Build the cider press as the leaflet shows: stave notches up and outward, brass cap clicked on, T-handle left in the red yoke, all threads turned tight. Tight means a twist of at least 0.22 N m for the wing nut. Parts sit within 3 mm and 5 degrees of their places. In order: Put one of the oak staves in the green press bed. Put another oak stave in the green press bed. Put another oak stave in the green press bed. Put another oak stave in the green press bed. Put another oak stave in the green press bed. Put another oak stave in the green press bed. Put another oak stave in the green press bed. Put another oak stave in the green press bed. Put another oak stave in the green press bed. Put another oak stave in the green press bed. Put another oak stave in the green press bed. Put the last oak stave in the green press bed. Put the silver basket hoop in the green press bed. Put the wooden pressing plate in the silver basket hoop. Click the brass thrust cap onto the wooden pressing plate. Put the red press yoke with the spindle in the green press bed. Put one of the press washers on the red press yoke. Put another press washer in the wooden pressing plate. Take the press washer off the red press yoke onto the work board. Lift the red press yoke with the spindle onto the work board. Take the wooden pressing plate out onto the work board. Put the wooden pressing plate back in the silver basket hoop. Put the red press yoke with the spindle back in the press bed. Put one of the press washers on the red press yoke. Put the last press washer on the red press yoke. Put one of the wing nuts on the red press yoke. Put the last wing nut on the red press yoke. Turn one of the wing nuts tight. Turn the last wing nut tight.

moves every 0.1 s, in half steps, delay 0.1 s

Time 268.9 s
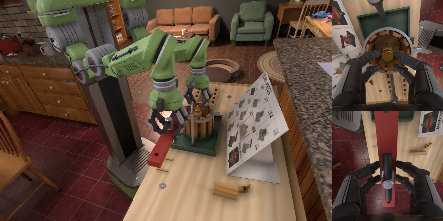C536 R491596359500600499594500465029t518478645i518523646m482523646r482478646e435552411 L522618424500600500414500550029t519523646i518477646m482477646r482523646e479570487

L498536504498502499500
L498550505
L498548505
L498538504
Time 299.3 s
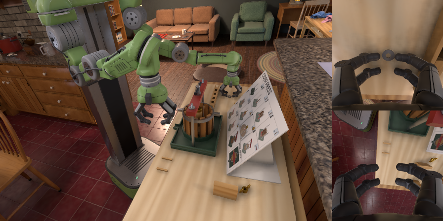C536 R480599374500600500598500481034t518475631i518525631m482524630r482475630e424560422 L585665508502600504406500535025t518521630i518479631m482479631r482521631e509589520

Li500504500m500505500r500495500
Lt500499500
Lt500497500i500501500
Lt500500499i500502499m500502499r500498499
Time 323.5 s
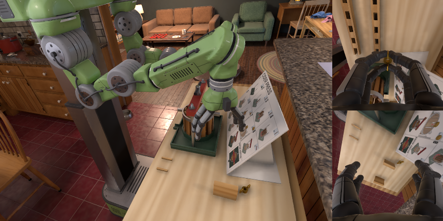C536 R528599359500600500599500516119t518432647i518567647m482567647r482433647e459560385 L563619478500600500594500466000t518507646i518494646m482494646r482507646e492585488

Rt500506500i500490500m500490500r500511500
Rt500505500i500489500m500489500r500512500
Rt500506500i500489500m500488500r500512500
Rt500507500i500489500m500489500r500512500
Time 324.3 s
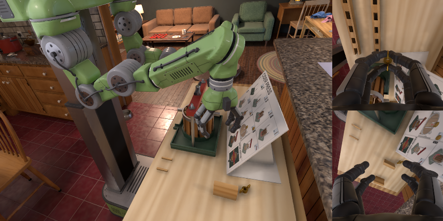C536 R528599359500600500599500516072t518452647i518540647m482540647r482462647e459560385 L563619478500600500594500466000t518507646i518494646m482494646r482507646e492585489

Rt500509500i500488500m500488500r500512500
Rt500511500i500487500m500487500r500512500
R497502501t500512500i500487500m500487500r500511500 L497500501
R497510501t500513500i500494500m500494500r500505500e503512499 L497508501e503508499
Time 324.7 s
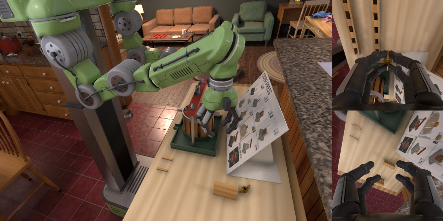C536 R528599359500600500599500516046t518464647i518526647m482525647r482476647e459560385 L563620478500600500594500466000t518507646i518494646m482494646r482507646e492585489

R497526501t500513500i500495500m500495500r500504500e503526499 L497524501e503522499
R497542501t500503499i500495499m500495499r500504499e503540499 L498540499e500538500
R497548501t500511495i500480492m500480492r500519492e503548499 L498548499e501546498
R497548501t500504500i500499500m500499500r500501500e503550499 L498550499e503548499
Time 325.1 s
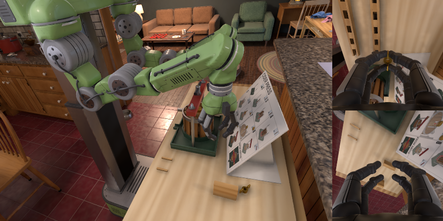C536 R528604359500600500599500516023t518479647i518517647m482517647r482483647e459565385 L563624478500600500594500466000t518507646i518494646m482494646r482507646e492589489

R497548501t500506499i500494498m500494498r500506498e503550499 L497548501e503550499
R497546501t500513496i500485493m500485493r500515493e503548499 L497546501e503548499
R497542501t500500501i500506502m500507502r500493502e503544499 L497540501e503544499
R496540500e503542499 L497540501e503542499
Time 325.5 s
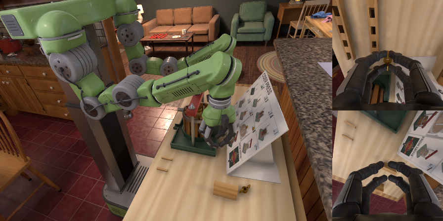C536 R528614359500600500599500516001t518488644i518505643m482506643r482494643e459575385 L563635478500600500594500466000t518507646i518494646m482494646r482507646e492599489

R496540498m500510503e503542499 L498538499e503542499
R498540499e503542497 L498540499e503542499
R498536499e505538498 L498534499e503538499
R497526501t500499500e505530498 L497526501e504530500
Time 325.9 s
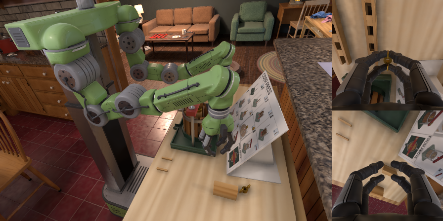C536 R528623359500600500599500516015t518484646i518515647m482516646r482484646e459584385 L563643478500600500594500466000t518507646i518494646m482494646r482507646e492608489

Ri500501500e505516498 Le504516500
hold
hold
hold
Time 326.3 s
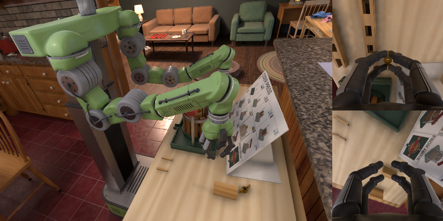C536 R528626359500600500599500516017t518483646i518516647m482516646r482483646e459588385 L563647478500600500594500466000t518507646i518494646m482494646r482507646e492612489

hold
R505502493500484500500
R515506487500464500500
R526512476499438497500
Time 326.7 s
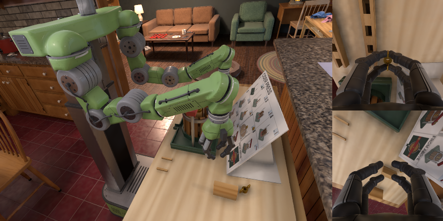C536 R529626359500600500598500520017t518483646i518516647m482516646r482483646e460587385 L563647478500600500594500466000t518507646i518494646m482494646r482507646e492612489

R536516468499418493500
R541518461499406488500
R542520459500400485500e525510472
R541522461503398484500e528512466
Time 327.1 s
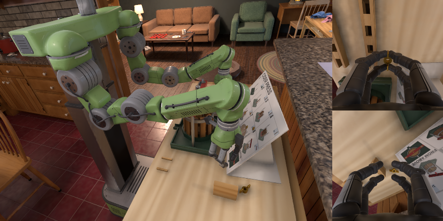C536 R536630353503600501575497566017t518483646i518517647m482516646r482483646e465587381 L563647478500600500594500466000t518507646i518494646m482494646r482507646e492612489

R544522460505398485500
R546526461506400485500
R544532465508402486500
R538544473507414488500
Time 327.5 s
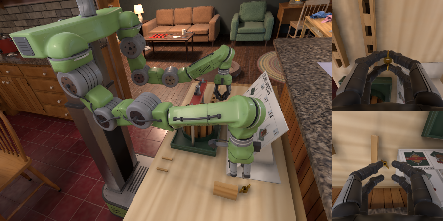C536 R545635345509599509512490599017t518483646i518517647m482516646r482483646e471585373 L563647478500600500594500466000t518507646i518494646m482494646r482507646e492612489

R530554482506432492500
R516558494502458495500
R507552499500482496500
R499534502
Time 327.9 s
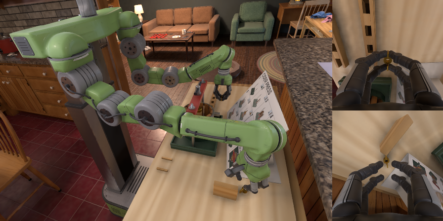C536 R552645341507598519464485592017t518483646i518517647m482516646r482483646e479581366 L564647478500600500594500466000t518507646i518494646m482494646r482507646e492612489

R497512501499500497500
hold
Lt500479487i500528483
R497500503 L498498499
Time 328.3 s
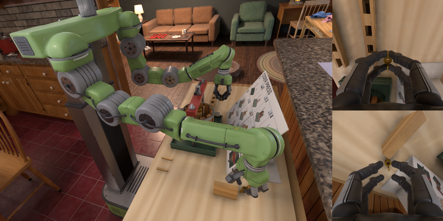C536 R552649341508598518462486591017t518483646i518517647m482516646r482483646e479584366 L563647478500600500594500466000t518507646i518494646m482494646r482507646e492612489

R500512511500494500500e505510502
R502526516500490500500
R501538513
R499542506
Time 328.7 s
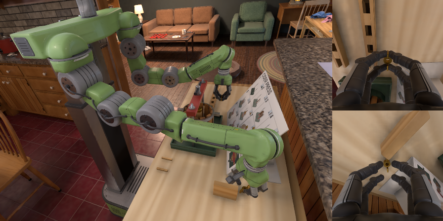C536 R553652342507598518459486590017t518483646i518517647m482516646r482483646e480586367 L563647478500600500594500466000t518507645i518493646m482494646r482507646e492612489

R497536503
R497522501
hold
R497502501498498499500
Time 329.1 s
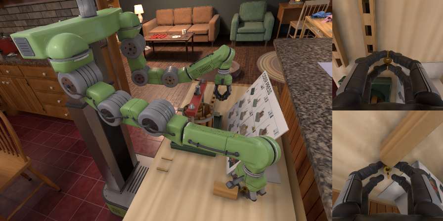C536 R553660343506598519458486590017t518483646i518517647m482516646r482483646e480589367 L563647478500600500594500466000t518507645i518493646m482494646r482507646e492612489

hold
R495500502500500500500
Rt500499501
hold
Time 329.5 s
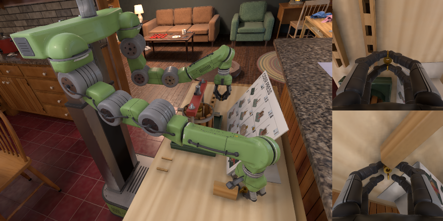C536 R553660343507598518457487589017t518484646i518517647m482516646r482483646e480589367 L563647478500600500594500466000t518507645i518493646m482494646r482507646e492612489

Rt500501501i500497500m500497500r500502500
Rt500504500i500495500m500495500r500504500
Rt500505500i500495500r500504500
Rt500506500i500495500m500495500r500504500
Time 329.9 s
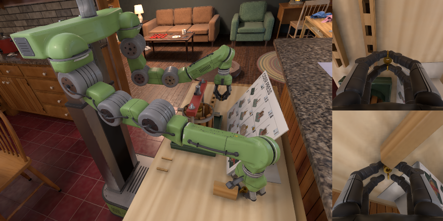C536 R553660343507598518457487589012t518486647i518513647m482513647r482486646e480589367 L563647478500600500594500466000t518507645i518493646m482494646r482507646e492612489

Rt500505500i500495500m500495500r500504500
Rt500506500i500495500m500495500r500504500
Rt500506500i500494500m500495500r500505500
Rt500501500i500499500m500495500r500505500
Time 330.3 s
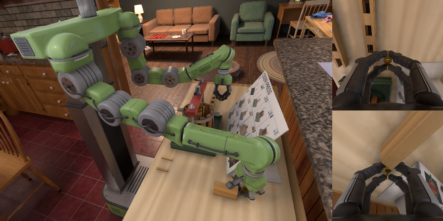C536 R553660343507598518457487589002t518491647i518509647m482508647r482490647e480590367 L563647478500600500594500466000t518507645i518493646m482494646r482507646e492612489

Rt500506497i500492496m500493497r500506497
R497502503t500514493i500480489m500482490r500517491
Rt500522488i500470482m500472482r500528483
Rt500523486i500468480m500470480r500530481
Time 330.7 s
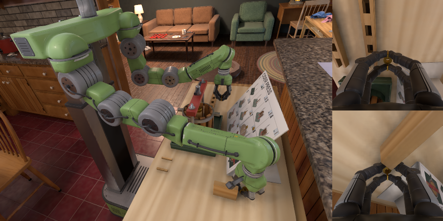C536 R553660343507598518457486589000t518493647i518507646m482506646r482492646e480590367 L563647478500600500594500466000t518507645i518493646m482494646r482507646e492612489

Rt500522487m500471481
Rr500529482
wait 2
R496474500
R495448498500496500500
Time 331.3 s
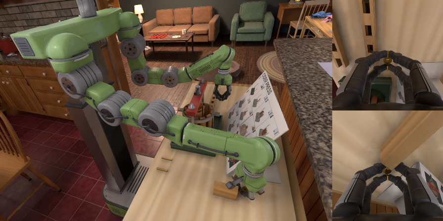C536 R553660343507598518457486589000t518493646i518507646m482506646r482492645e480590367 L563647478500600500594500466000t518507645i518493646m482494646r482507646e492612489

R490424493500478500500
R483414495500458500500
R472412509499434497500
R461420529497414497500
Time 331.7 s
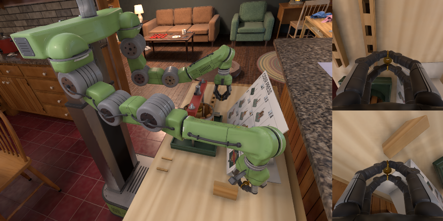C536 R552647342504598519445487582000t518493646i518507646m482506646r482492645e480582367 L563647478500600500594500466000t518507645i518493646m482494646r482507646e492612489

R459434548495400496500
R466442557497394497500
R480452565497392497500
R494458569500392496500
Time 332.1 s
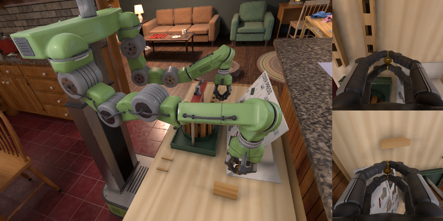C536 R545633350496599516406491532000t518493646i518507646m482506646r482492645e477577373 L563647478500600500594500466000t518507645i518493646m482494646r482507646e492612489

R501462572502392496500
R505464574502394496500
R506464575502394495500 Lt500480489
R506466575504394495500
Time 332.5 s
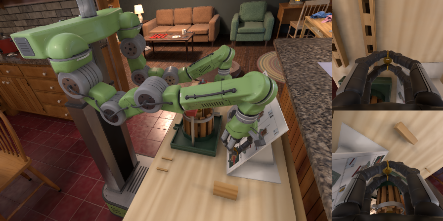C536 R545625364490599510409495459000t518493646i518507646m482506646r482492645e478575381 L564647478500600500594500466000t518507645i518493646m482494646r482507646e492612489

R506466570503398497500e520496539 Le503498499
R506468566503404499500e518490539
R505474553502424501500e514484532
R504482537502448501500e510484522
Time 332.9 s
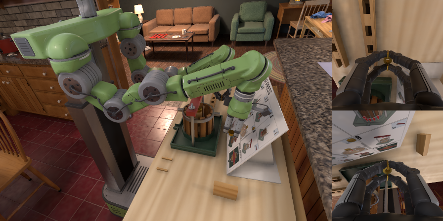C536 R547619378487599503458498409000t518493646i518507646m482506646r482492645e480573390 L563647478500600500594500466000t518507646i518493646m482494646r482507646e492612489

R499492517502472501500
hold
hold
hold
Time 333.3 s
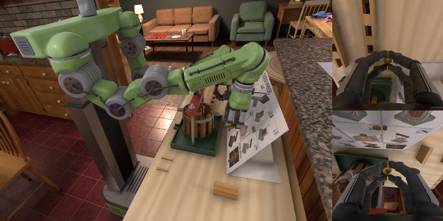C536 R548616383486599501482498402000t518493646i518507646m482506646r482492645e481570393 L563647478500600500594500466000t518507646i518493646m482494646r482507646e492611489

hold
hold
R497496501 L497494501
R497488501e503492499 L497486501e503490499
R496474500e503478499 L498474499e503478499
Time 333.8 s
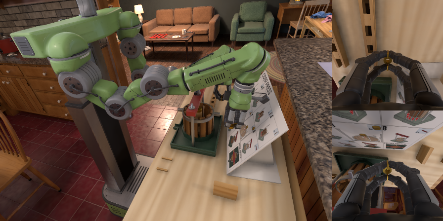C536 R548616383486599501482499402000t518493646i518507646m482506646r482492645e481570393 L563647478500600500594500466000t518507646i518493646m482494646r482507646e492611489

R496460498e503466499 L496462498e504466500
R496450498e503456499 L496450498e504456500
R496446500e503452499 L496446500e504450500
R496448500e503452499 L497448501e504450500
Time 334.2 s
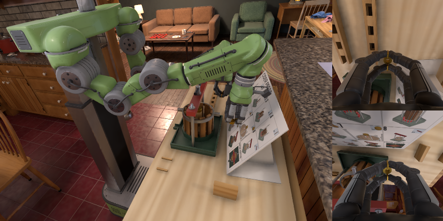C536 R548609383486599501482499402000t518493646i518507646m482506646r482492645e481564393 L563640478500600500594500466000t518507646i518493646m482494646r482507646e492605489

R496454500e503454499 L498452499e503454499
R498452499e503454499 L498450499e504454500
R498452499e503454499 L498452499e503454499
R496452498e503454499 L497452501e503454499
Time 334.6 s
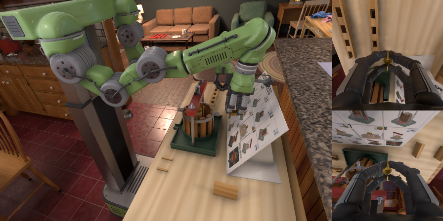C536 R548599383486599501482499402000t518493646i518507646m482506646r482492645e481554393 L563630478500600500594500466000t518507646i518493646m482494646r482507646e492595489

R496454500e503456499 L496454500e503456499
R496454500e503458499 L496454498e503458499
R496454500e503458499 L496454498e504458500
R496454498e503458499 L498452499e504456500
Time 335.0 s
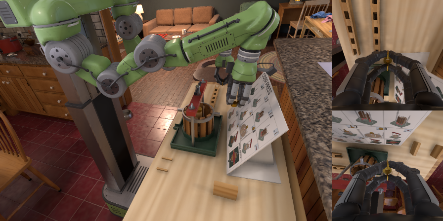C536 R548590383486599501482499402000t518493646i518507646m482506646r482492645e481544393 L563620478500600500594500466000t518507646i518493646m482494646r482507646e492585489

R496454498e503458499 L497454501e504456500
R496458498e503458499 L498456499e503460499
R496458500e503458499 L496456498e503458499
R496460500e503460499 L496458498e503460499
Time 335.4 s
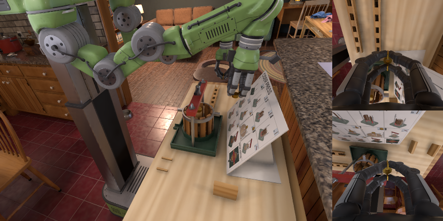C536 R548581383486599501482499402000t518493646i518507646m482506646r482492645e481535393 L564611478500600500594500466000t518507646i518493646m482494646r482507646e492577489

R496468500e502468501 L496468500e502468501
R496482498e504484500 L496482500e503482499
hold
L498498499
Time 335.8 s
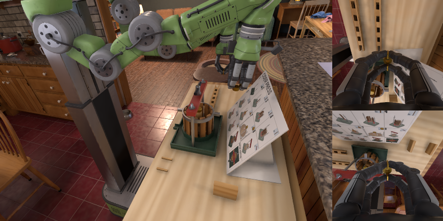C536 R547575383486599501482499402000t518493646i518507646m482506646r482492645e481529393 L563605478500600500594500466000t518507646i518493646m482494646r482507646e492570489

hold
hold
hold
B496500500
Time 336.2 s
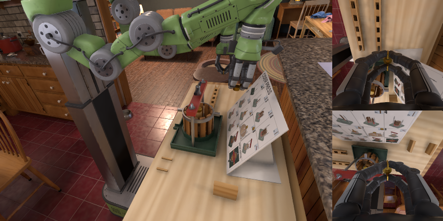C536 R548575383486599501482499402000t518493646i518507646m482506646r482492645e481529393 L564605478500600500594500466000t518507646i518493646m482494646r482507646e492570489

B486500500
B471500501
B456500501
R480488506499500497500 B445500501
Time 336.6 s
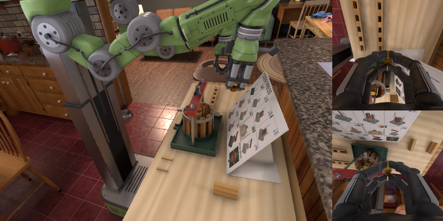C536 R545576384486599501482499402000t518493646i518507646m482506646r482492645e476529395 L560606479499600500594501466000t518507646i518493646m482494646r482507646e486570491

B439500501
R490494502 B438499501
B444499501
B454500501
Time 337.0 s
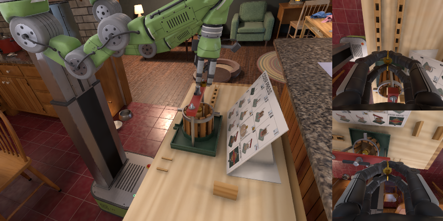C536 R519574394487599501482498402000t518493646i518507646m482506646r482492645e453529404 L535604489500600500594500467000t518507646i518493646m482494646r482507646e464570499

B468500501
B483500500
hold
hold
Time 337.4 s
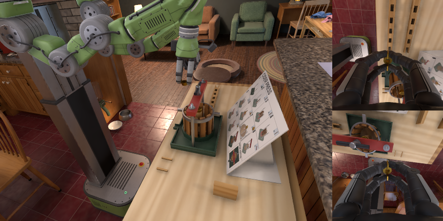C536 R506574399487599501482498402000t518493646i518507646m482506646r482492645e441529408 L522605494500600500594500467000t518507646i518493646m482494646r482507646e451570504

hold
hold
hold
hold
